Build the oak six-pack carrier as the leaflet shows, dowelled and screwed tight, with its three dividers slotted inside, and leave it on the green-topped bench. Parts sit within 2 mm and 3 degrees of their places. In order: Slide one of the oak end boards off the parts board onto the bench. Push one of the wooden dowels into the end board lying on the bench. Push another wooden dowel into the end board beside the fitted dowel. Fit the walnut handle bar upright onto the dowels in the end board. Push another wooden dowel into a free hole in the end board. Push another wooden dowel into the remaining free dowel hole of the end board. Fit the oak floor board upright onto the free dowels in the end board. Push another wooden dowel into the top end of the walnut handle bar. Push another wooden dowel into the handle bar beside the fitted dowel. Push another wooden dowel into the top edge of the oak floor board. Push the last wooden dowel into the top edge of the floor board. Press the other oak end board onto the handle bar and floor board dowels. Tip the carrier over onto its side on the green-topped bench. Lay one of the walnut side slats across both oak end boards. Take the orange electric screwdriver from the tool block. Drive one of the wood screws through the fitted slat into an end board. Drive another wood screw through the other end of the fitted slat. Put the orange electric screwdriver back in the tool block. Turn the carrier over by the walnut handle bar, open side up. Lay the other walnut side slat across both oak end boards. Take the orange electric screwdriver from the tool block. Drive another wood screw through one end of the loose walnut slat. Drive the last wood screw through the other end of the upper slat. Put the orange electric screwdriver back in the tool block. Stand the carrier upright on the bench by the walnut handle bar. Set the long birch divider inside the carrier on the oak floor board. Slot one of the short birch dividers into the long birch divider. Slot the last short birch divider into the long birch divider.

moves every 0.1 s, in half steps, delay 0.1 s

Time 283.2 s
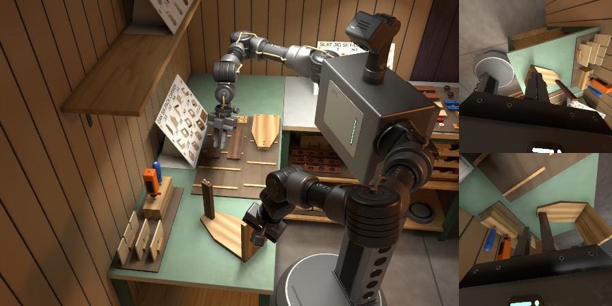C539 R481746562484592466590500456020e506676641 L509735436474595516420469551000e564645382

R525532615500536500500e589504581
R526540614500534500500
R525540612500536500500
R525542612500534500500
R525542612500534500500
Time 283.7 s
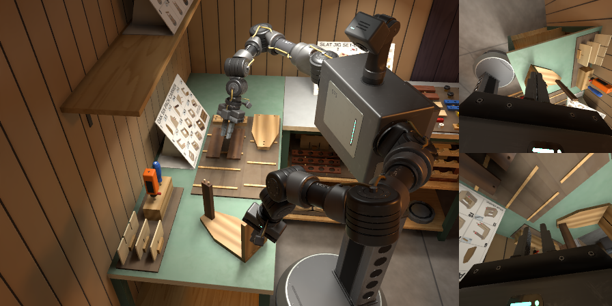C539 R487756592474593473571499429020e532678664 L509734437474595516420469552000e564644382

R525542615500534500500
R523540613500536500500
R523542613501536502500
R526542614501534502500
R526542614500534500500
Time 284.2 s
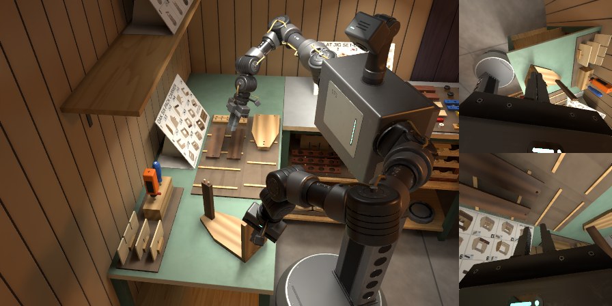C539 R492765617467593481550500413020e550675672 L509734437474595516420469552000e564644382

R526540614500534500500
R526542614500536500500e552482512
R526542614500536500500e546490509
R525542612500534500500
R526542614500534500500
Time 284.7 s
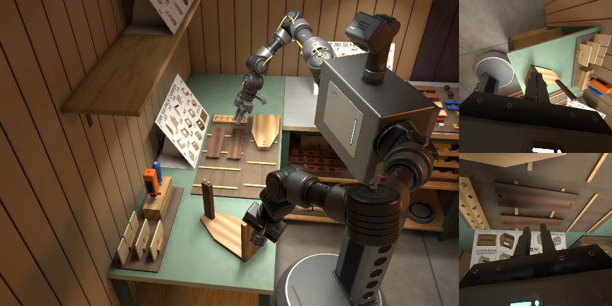C539 R499776647463593492520499402020e565670676 L509734437474595516420469552000e564644382

R527540615500534500500
R527540615500536500500
R527542611500534500500
R525544605503530500500
R520542594503522500500
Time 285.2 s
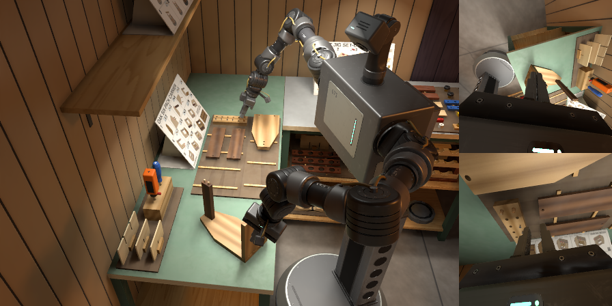C539 R505785671463593501495499400020e567669676 L509735437474595516420469552000e564644382

R516542582500514500500
R511534561500506500500
R508528543
R503514522
hold
